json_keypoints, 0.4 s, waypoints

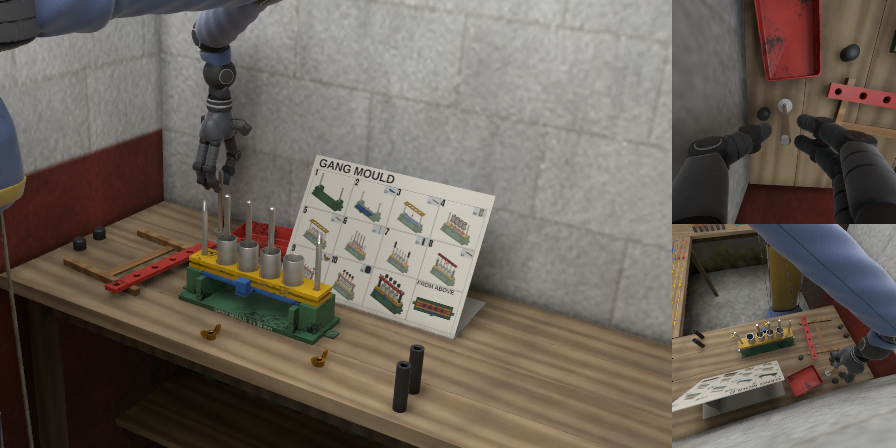R 872 89 143, 1 1 -100, -99 -11 -1, 30, tips 0 -27 177, 15 26 178, -15 25 178. Base. Camera -565 -1238 860, 76 52 -39, 58 -81 6
{"arm": {"points": [870.8, 88.1, 263.4, 896.6, 91.8, 143.6, 846.5, 86.1, 143.2], "thumb": [0.0, -27.4, 176.7], "index": [15.2, 25.9, 178.3], "middle": [-15.2, 25.2, 177.9]}, "base": [0.0, 0.0, 0.000]}

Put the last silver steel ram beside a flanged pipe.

{"arm": {"points": [871.2, 89.5, 262.6, 891.3, 91.7, 142.6, 851.6, 86.8, 142.6], "thumb": [0.0, -22.4, 176.7], "index": [15.2, 19.9, 178.3], "middle": [-15.2, 20.2, 177.9]}, "base": [-0.3, 0.3, 0.000]}
